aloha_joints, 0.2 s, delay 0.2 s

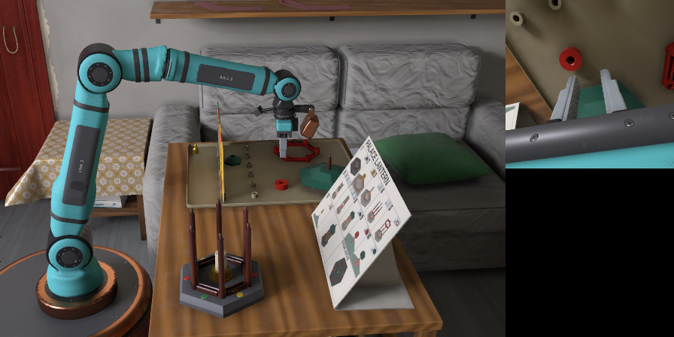R joints -25 11 94 0 76 14, 696 296 117, 0 -1 -100, -20 98 -1, 29. Base. Camera 944 -1379 931, -18 87 -46, 98 21 0
[-0.438, 0.187, 1.633, -0.007, 1.319, 0.237, 0.27, 0.000, 0.000, 0.000]

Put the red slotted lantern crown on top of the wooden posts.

[-0.548, 0.303, 1.541, -0.001, 1.294, 0.366, 0.27, 0.000, 0.000, 0.000]
